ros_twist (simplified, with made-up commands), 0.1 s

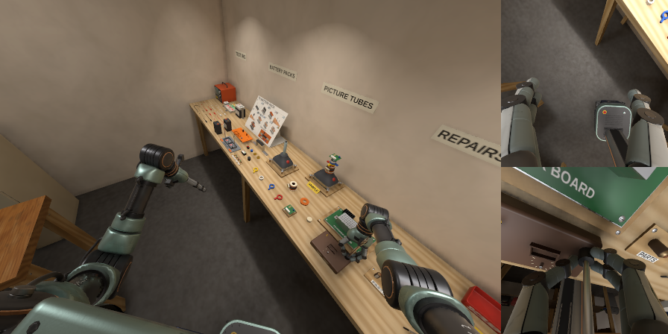R 486 -361 53, -33 11 -94, -32 -95 0, 16, tips 0 -17 145, 12 17 146, -12 16 146. L 538 366 303, 31 2 -95, -1 -100 -3, 126, tips 0 75 145, 12 -74 147, -12 -74 147. Base. Head 11 43. Camera 136 15 853, 71 13 -69, 18 -98 0

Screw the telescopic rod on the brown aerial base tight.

right_twist: {linear: {x: 0.006, y: -0.005, z: 0.001}, angular: {x: 0.01, y: -0.07, z: -1.98}}
right_gripper: {position: 0.000}
right_thumb: {thumb_x: 0.000, thumb_y: 0.000, thumb_z: 0.000}
right_index: {index_x: 0.000, index_y: 0.000, index_z: 0.000}
right_middle: {middle_x: 0.000, middle_y: 0.000, middle_z: 0.000}
left_twist: {linear: {x: 0.000, y: 0.000, z: 0.000}, angular: {x: 0.00, y: 0.00, z: 0.00}}
left_gripper: {position: 0.126}
left_thumb: {thumb_x: 0.000, thumb_y: 0.000, thumb_z: 0.000}
left_index: {index_x: 0.000, index_y: 0.000, index_z: 0.000}
left_middle: {middle_x: 0.000, middle_y: 0.000, middle_z: 0.000}
cmd_vel: {linear: {x: 0.000, y: 0.000}, angular: {z: 0.00}}
head: {pan: 0.00, tilt: 0.00}
